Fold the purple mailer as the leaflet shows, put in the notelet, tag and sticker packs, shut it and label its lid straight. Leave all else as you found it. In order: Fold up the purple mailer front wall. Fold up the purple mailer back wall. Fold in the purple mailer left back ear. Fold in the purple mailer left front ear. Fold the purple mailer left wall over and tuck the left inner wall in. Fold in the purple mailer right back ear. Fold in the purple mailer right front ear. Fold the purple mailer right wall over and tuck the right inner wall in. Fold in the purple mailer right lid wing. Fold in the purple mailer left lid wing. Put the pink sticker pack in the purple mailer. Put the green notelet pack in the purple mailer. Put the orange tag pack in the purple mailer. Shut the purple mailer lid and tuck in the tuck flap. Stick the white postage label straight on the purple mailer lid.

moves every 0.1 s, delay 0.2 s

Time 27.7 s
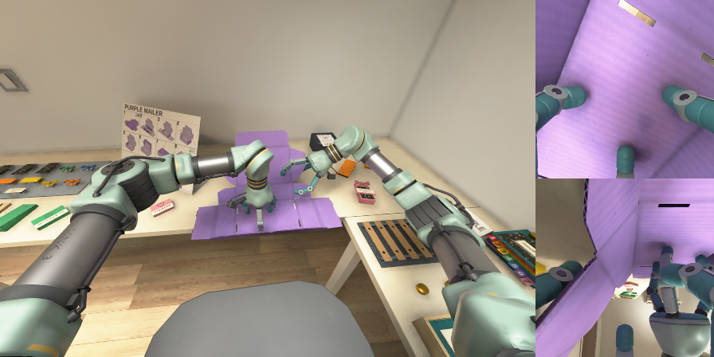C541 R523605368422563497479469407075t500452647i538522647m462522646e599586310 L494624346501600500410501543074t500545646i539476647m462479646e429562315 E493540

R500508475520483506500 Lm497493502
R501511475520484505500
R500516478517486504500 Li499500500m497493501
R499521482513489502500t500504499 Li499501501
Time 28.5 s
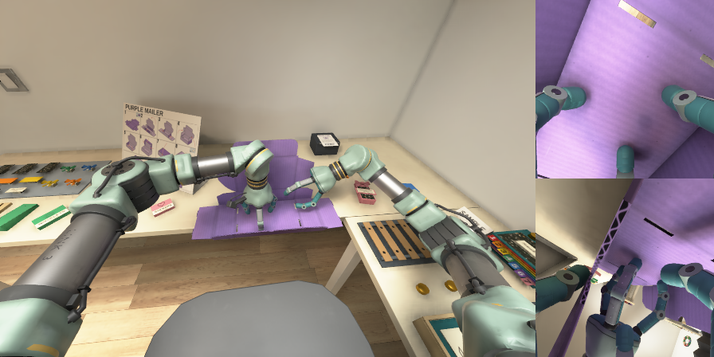C541 R522613358418557495507501400072t500456646i538522647m462522646e606594302 L494624346501600500410501543074t500545646i539475646m462479647e430562316 E493540

R499518498t500503500 Li499503501
Lm496492501
hold
Ri506501500 Lt500499501i500504502
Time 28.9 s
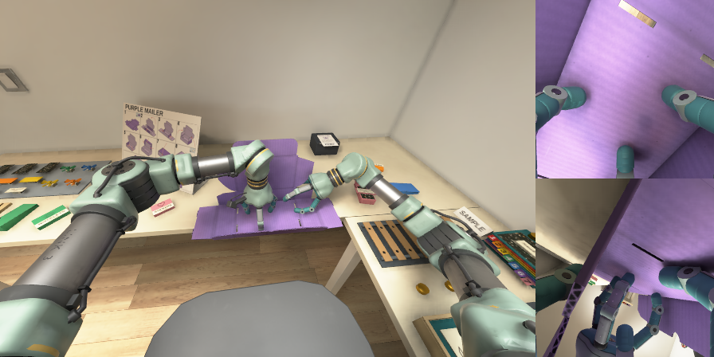C541 R522618358418557495507502400071t500455647i534522646m462522646e605596301 L494624346501600500409501542074t500545646i539476646m462479646e430562316 E493540

Lm496492501
Ri508501501 Li500504502
Rt500505499i510501501 L499510498
Ri511501501 L498502499m498495501
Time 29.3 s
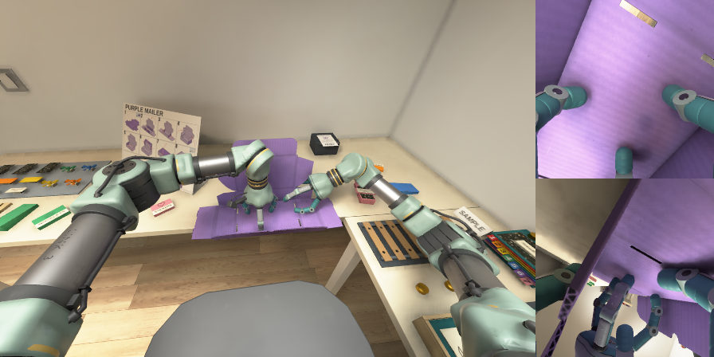C541 R522618358418558495507501400070t500455647i534522646m462522646e605596301 L494624346501600500410501543076t500546647i538476647m460476647e430562316 E493540

Ri512501501 L496492501500500501500t500498500i500504501
Ri513501501 L490482501500496499500m499497501
Ri514501501 L483473501500492497500t500500499i501504500
Ri515501501 L474474498500486495500i500499499m502504499
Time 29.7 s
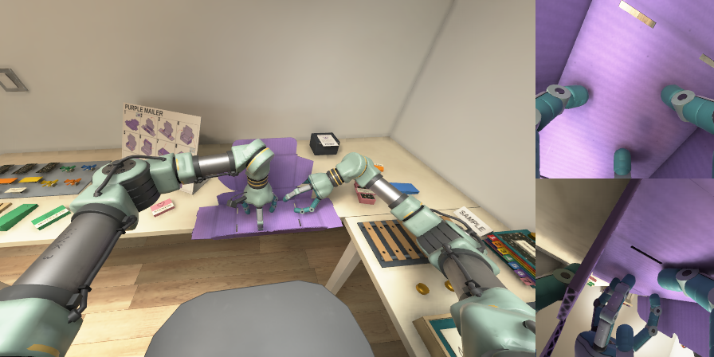C541 R522618358418558495507501400071t500454647i534523646m462522646e605596300 L493623346500600499409501542076t500544647i539480648m458472648e430561315 E493540

Rt500506499i516501501 L467482495499482493500i500497499m503506499
Ri516501501 L462491493499479492500
Ri517501501 L461495493498478491500
Ri518501501 L460497492498477491500
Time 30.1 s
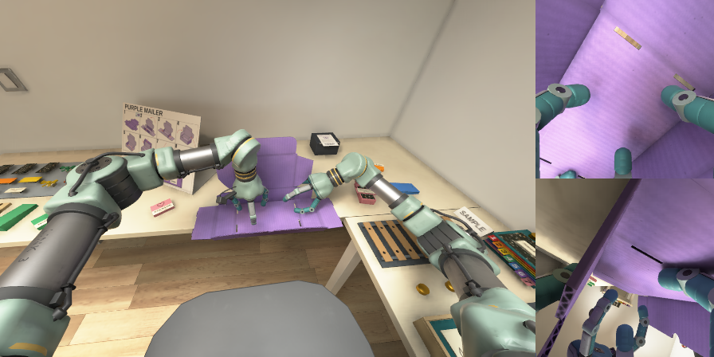C541 R522618358418558495507501400071t500454646i534522646m462522646e605596300 L485617345507600499404507526074t500545646i539478647m460476647e419560313 E493540

Ri519501501 L460497492498477490500
Ri520501500 L458498492498477489500
Ri521501500 L456499493498478488500
L453501493497479487500
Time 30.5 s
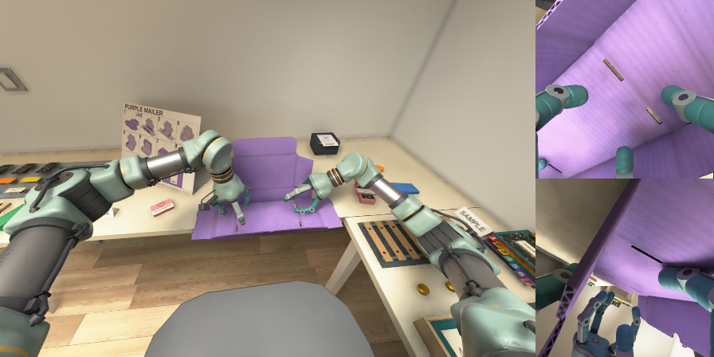C541 R522618358418558495507500400071t500454646i535522646m462522646e605596300 L473616343517598500402517502074t500545646i539477647m461477647e403565306 E493540

Rt500507499i522501500 L452502494496481486500
Ri523502500 L450503496496482485500
L452503501496483485500
Ri524502500 L460503515497486488500
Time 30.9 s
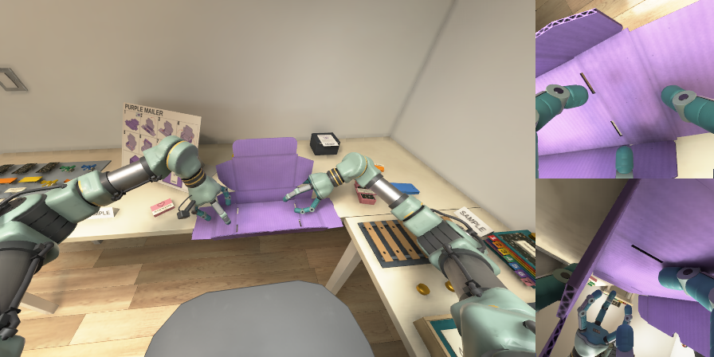C541 R522618358418557495507500400071t500455646i535522646m462522646e606596300 L459617342531595502407531480074t500545646i539477647m461477647e388571295 E493540

Rt500507500i525502500 L471502530497490491500
Ri525502500 L483501537
Ri526503500 L493501535
L506501524
